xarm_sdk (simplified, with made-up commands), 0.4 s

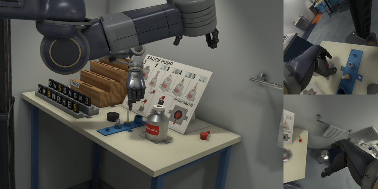R 490 63 436, 0 0 -100, 100 0 0, 96, tips 15 -12 123, 21 106 124, 4 106 125, -13 107 122, -28 104 102. L 361 360 121, 1 0 -100, 17 99 0, 23, tips 15 -21 125, 15 -73 125, 6 -44 73, -10 -40 64, -21 -39 59. Base. Camera 68 -1006 589, 23 93 -29, 97 -21 8
right.set_servo_cartesian([490.2, 63.0, 435.8, -179.8, 0.1, 90.0])
right.set_gripper_position(850)
right.move_thumb(14.9, -12.0, 123.1)
right.move_index(21.1, 105.6, 124.2)
right.move_middle(3.9, 106.3, 125.3)
right.move_ring(-12.6, 106.7, 121.6)
right.move_little(-28.2, 104.4, 102.2)
left.set_servo_cartesian([361.4, 359.8, 120.9, 179.9, 0.5, 170.5])
left.set_gripper_position(202)
left.move_thumb(15.2, -20.5, 124.5)
left.move_index(15.0, -72.9, 125.1)
left.move_middle(6.4, -43.8, 73.1)
left.move_ring(-9.6, -40.0, 64.0)
left.move_little(-21.1, -38.6, 59.0)
base.move(0.0, 0.0, 0.0)

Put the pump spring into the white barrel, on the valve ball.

right.set_servo_cartesian([490.3, 63.1, 435.7, -179.8, 0.1, 90.0])
left.set_servo_cartesian([320.8, 384.5, 77.5, 179.9, 0.2, 170.4])
left.set_gripper_position(201)
left.move_thumb(15.3, -20.4, 124.5)
left.move_index(15.0, -72.9, 125.5)
left.move_middle(6.3, -44.1, 73.9)
left.move_ring(-9.6, -40.0, 65.7)
left.move_little(-20.8, -39.0, 58.7)
base.move(0.0, -0.2, 0.0)
